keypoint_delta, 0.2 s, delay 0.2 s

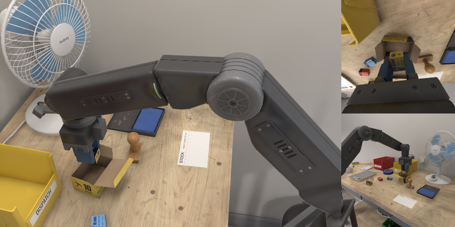R -191 562 517, 0 100 0, 15 0 99, 28. Camera 664, -1 66 75, 100 1 0

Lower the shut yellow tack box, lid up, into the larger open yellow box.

R500556500500501505499501496
